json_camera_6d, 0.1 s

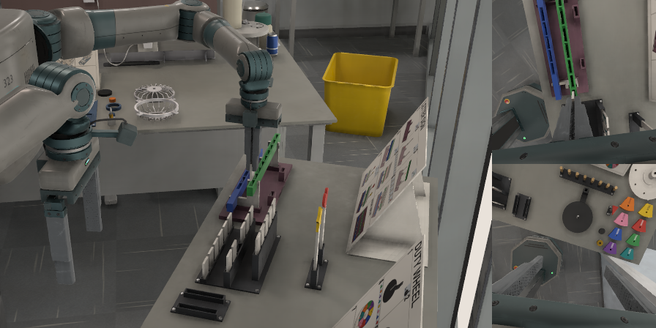R -255 130 1016, -2 89 46, -9 46 -88, 128. L 16 2 1648, -2 89 45, 97 13 -22, 4. Base. Camera 921, 2 -89 -46
{"right": {"position": [-0.255, 0.130, 1.016], "rotation": [0.996, 0.059, -0.071, -0.091, 0.458, -0.884], "gripper": 0.128}, "left": {"position": [0.016, 0.002, 1.648], "rotation": [0.254, -0.436, 0.863, 0.967, 0.132, -0.218], "gripper": 0.004}, "base": [0.000, 0.000, 0.000]}

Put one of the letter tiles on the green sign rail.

{"right": {"position": [-0.255, 0.130, 1.016], "rotation": [0.996, 0.059, -0.071, -0.090, 0.457, -0.885], "gripper": 0.128}, "left": {"position": [0.016, 0.013, 1.652], "rotation": [0.246, -0.448, 0.859, 0.969, 0.128, -0.211], "gripper": 0.000}, "base": [0.000, 0.000, 0.000]}
